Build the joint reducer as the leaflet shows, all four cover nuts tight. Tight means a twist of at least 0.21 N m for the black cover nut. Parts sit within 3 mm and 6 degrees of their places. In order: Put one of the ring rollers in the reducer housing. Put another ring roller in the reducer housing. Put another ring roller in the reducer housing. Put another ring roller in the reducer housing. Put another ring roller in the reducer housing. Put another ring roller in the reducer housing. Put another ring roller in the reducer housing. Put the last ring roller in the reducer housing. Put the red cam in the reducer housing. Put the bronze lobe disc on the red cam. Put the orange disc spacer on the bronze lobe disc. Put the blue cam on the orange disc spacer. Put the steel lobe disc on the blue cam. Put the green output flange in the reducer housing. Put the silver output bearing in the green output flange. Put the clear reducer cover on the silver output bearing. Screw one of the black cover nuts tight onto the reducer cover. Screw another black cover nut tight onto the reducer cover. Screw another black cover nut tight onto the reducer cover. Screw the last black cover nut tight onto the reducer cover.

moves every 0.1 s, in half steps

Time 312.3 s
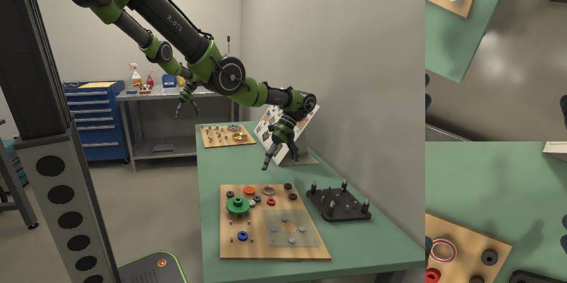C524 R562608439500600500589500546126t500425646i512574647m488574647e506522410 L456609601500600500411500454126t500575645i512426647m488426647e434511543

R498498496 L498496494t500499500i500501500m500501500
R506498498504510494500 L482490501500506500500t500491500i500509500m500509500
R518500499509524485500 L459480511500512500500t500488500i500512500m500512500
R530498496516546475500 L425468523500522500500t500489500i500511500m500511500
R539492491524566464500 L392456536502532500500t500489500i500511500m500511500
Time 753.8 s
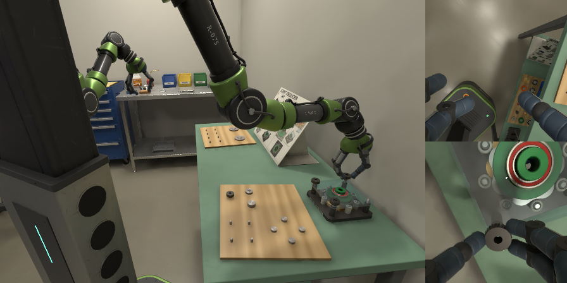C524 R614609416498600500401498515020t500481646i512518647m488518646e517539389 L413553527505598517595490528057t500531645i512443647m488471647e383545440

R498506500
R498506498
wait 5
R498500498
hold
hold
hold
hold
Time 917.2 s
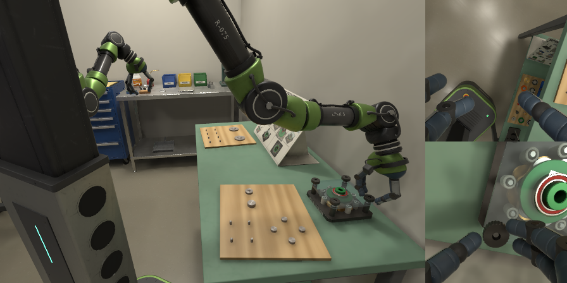C524 R617610389494599509446489583027t500477645i512518646m488524647e527535384 L413553527505598517595490528057t500531645i512443647m488471647e383545440

R496502500487366481500
R496502500489374481500t500499500i500504500
R496504500493390484500
R500502500497424490500i500502500
hold
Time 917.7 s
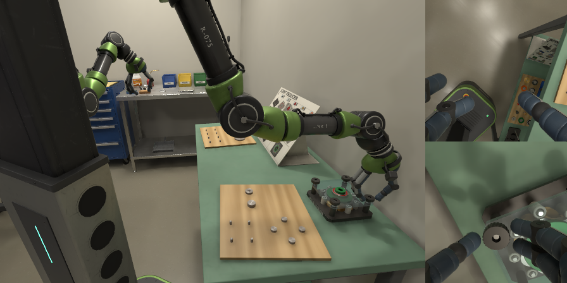C524 R616611389500600500401500514031t500476645i512523646m488524647e514541381 L413553527505598517595490528057t500531645i512443647m488471647e383545440

hold
hold
hold
hold
R496498498
R496500498
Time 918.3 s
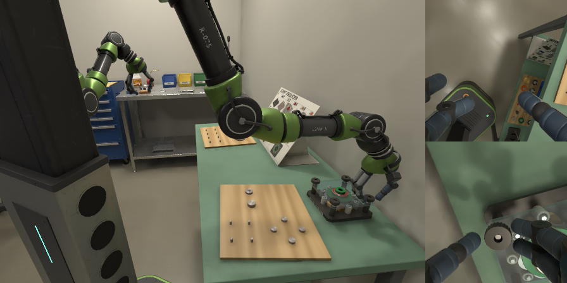C524 R617611389501600500400501508031t500476645i512523646m488524647e514541380 L413553527505598517595490528057t500531645i512443647m488471647e383545440

R496502498
R498502498
R498502498
R498502498
R498504498m500499499
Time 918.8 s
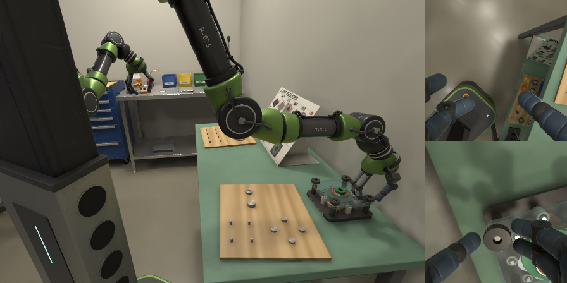C524 R617611389501600500400501508031t500476645i512523646m488524647e514541380 L413553527505598517595490528057t500531645i512443647m488471647e383545440

hold
R498498498m500499500
hold
hold
hold
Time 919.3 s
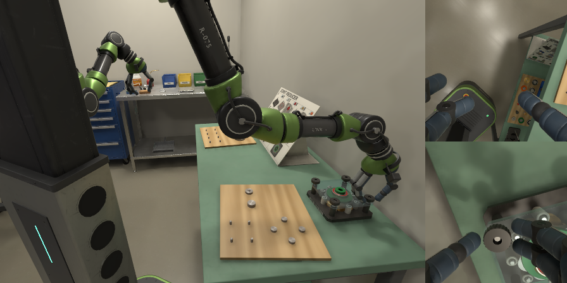C524 R617612389501600500400501508031t500476645i512524646m488523646e514541380 L413553527505598517595490528057t500531645i512443647m488471647e383545440

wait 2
Rm500499500
R500498500t500504500i500496500m500495500
hold
Rt500504500i500496500m500495500
R500498498t500504500i500496500m500495500
Rt500504500i500496500m500495500
Rt500504499i500497499m500496499
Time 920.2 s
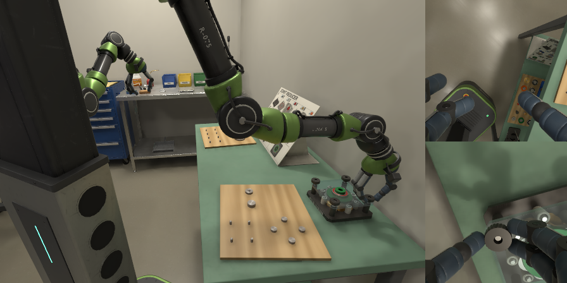C524 R617611389501600500400501508021t500480646i512520647m488518647e514541380 L413553527505598517595490528057t500531645i512443647m488471647e383545440

Rt500514494i500489496m500488495
Rt500523488i500481492m500481491
Rt500526486i500480491m500479490
R498496498500502500500i500479492m500478491
R498496498500518500500t500524488
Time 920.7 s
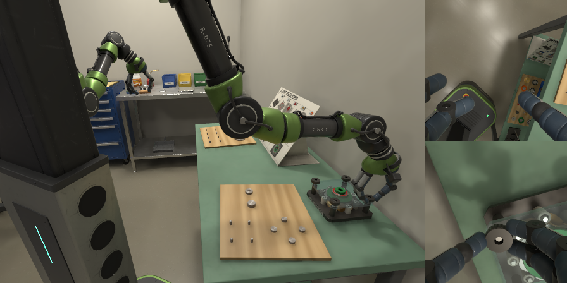C524 R617612389501600500400501509017t500483644i512518646m488517646e514541380 L413553527505598517595490528057t500531645i512443647m488471647e383545440

R498496498500534500500
R498496498500546500500
R498496498500552500500
R498496500500554498500
R498498500500486500500
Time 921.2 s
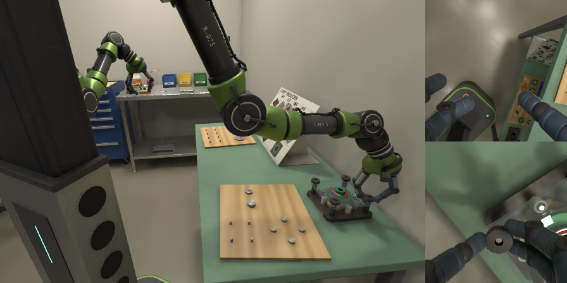C524 R617612388500600500408500539017t500483644i512516646m488519647e516540382 L413553527505598517595490528057t500531645i512443647m488471647e383545440

Ri500482492m500476489
hold
hold
hold
R498496502500508498500
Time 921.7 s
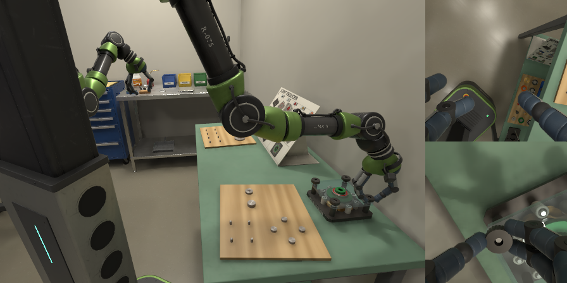C524 R617612388500600500403500525017t500483644i512517646m488518646e516540381 L413553527505598517595490528057t500531645i512443647m488471647e383545440

R498496504500518498500
R500496506500524500500
R500496506500526500500
R500496506500526500500
R501496508502526498500
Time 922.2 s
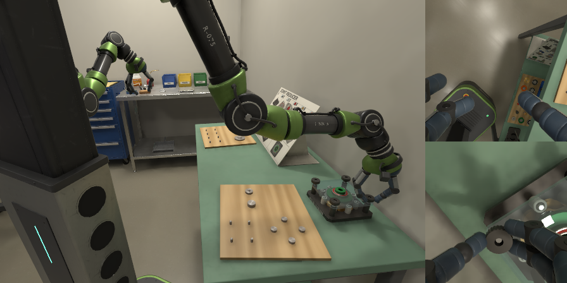C524 R617612388500600500408500540017t500483644i512517646m488518646e517540382 L413553527505598517595490528057t500531645i512443647m488471647e383545440

R503496508502522498500
R503496508502518498500
R503496508500514500500
R503496508500510500500
R503496508500510498500
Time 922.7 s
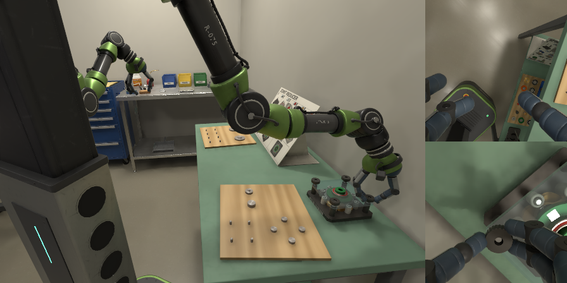C524 R617612388499600500413500550017t500483644i512517646m488518646e518539383 L413553527505598517595490528057t500531645i512443647m488471647e383545440

R503496508502510498500
R503496508502510498500
R503496508502510498500
R503496508502512498500
R503496508502512498500
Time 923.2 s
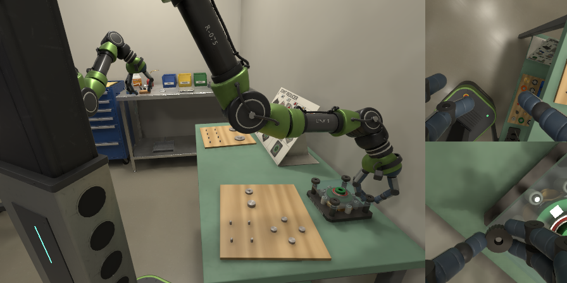C524 R617612388500600500417500555017t500483644i512517646m488518646e519539383 L413553527505598517595490528057t500531645i512443647m488471647e383545440

R503496508502512500500
R503496508500510500500
R503496508500510500500
R503496508502510498500
R503496508502510498500
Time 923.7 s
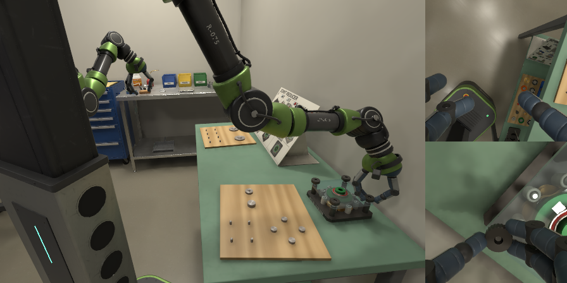C524 R617612389500600500420500560017t500483644i512518646m488517646e520538384 L413553527505598517595490528057t500531645i512443647m488471647e383545440

R502496506502510498500t500523489i500480492m500478491
R502496506502512498500
R502496506502512498500
R502496506500512498500
R502496506500510498500
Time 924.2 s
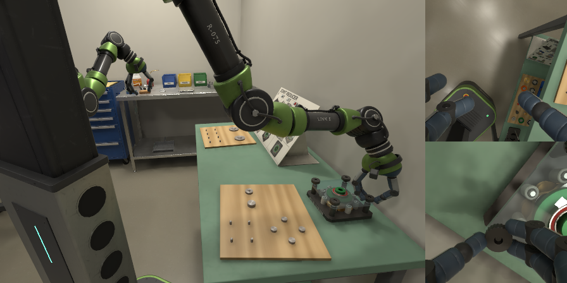C524 R617612389500600500425500566017t500483644i512517646m488517646e521538384 L413553527505598517595490528057t500531645i512443647m488471647e383545440

R502496506500510500500
R502496506502510500500
R502496506502512500500
R502496506502512498500
R502496506502512498500
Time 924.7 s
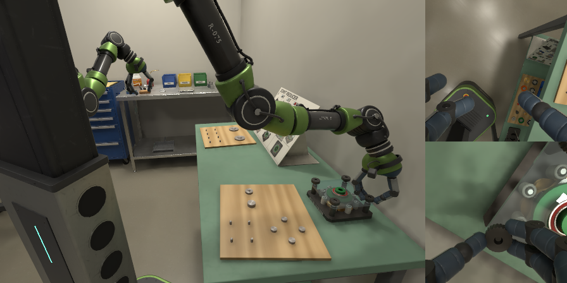C524 R617612388500600500429500570017t500483644i512517646m488517646e522537384 L413553527505598517595490528057t500531645i512443647m488471647e383545440

R504496506502510498500
R504496506500510498500
R504496506500510498500
R502496504500512498500i500478490m500480491
R502496504502510498500
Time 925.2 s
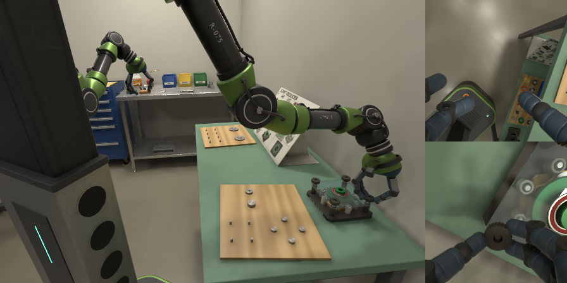C524 R617612389500600500434500575017t500483644i512518646m488515646e523537385 L413553527505598517595490528057t500531645i512443647m488471647e383545440

R502496504502508500500
hold
hold
R502496504500502498500
hold
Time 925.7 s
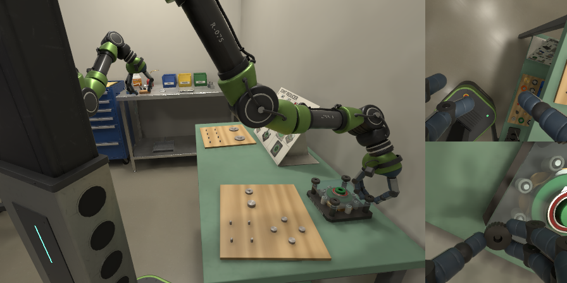C524 R617612389500600500435500576016t500483644i512518646m488515645e524536385 L413553527505598517595490528057t500531645i512443647m488471647e383545440

hold
hold
hold
R498498500500500500500
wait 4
R498498498500500500500
hold
hold
hold
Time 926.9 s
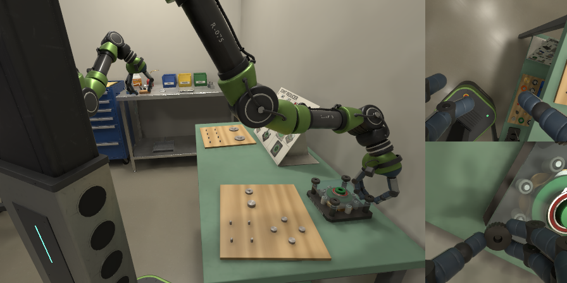C524 R617612389499600499435500576016t500483644i512518646m488515645e523536385 L413553527505598517595490528057t500531645i512443647m488471647e383545440

Rt500516494i500485494m500488495
Rt500504499i500496499m500497499
Rt500499500i500501500m500501500
Rt500498500i500502500m500502500
Rt500497500i500503500m500503500
hold
Rt500498500i500502500m500502500
Rt500500499
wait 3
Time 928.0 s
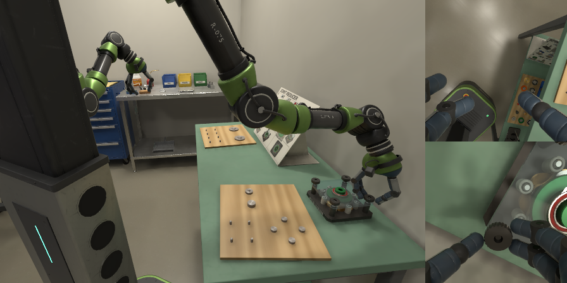C524 R617612389499600499435500576025t500479644i512523646m488520646e523536385 L413553527505598517595490528057t500531645i512443647m488471647e383545440

R496494500502472498500
R496492500502444498500t500500501
R496494498502420498500t500498501m500503500
R498498498502416498500
R498500498500438498500t500498501
